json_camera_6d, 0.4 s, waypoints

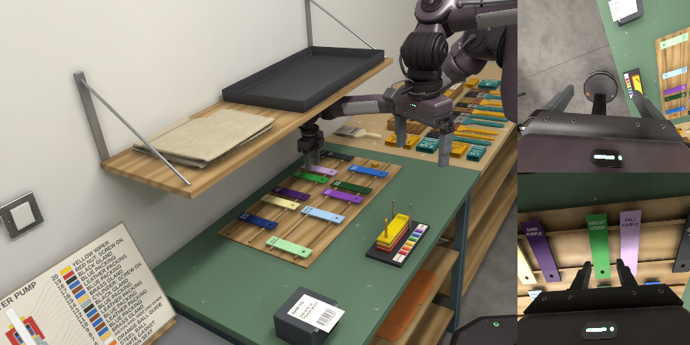R 204 -31 1787, 13 87 47, 61 -44 66, 47. L 338 -46 986, 13 87 47, -45 -37 81, 110. Base. Camera 909, -13 -87 -47
{"right": {"position": [0.204, -0.031, 1.787], "rotation": [-0.780, -0.202, 0.591, 0.612, -0.443, 0.655], "gripper": 0.047}, "left": {"position": [0.338, -0.046, 0.986], "rotation": [-0.883, 0.317, -0.345, -0.450, -0.367, 0.814], "gripper": 0.110}, "base": [0.000, 0.000, 0.000]}

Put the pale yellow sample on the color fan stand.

{"right": {"position": [0.204, -0.031, 1.787], "rotation": [-0.780, -0.202, 0.592, 0.612, -0.443, 0.655], "gripper": 0.047}, "left": {"position": [0.338, -0.047, 0.986], "rotation": [-0.883, 0.317, -0.345, -0.450, -0.367, 0.814], "gripper": 0.110}, "base": [0.081, 0.039, 0.000]}
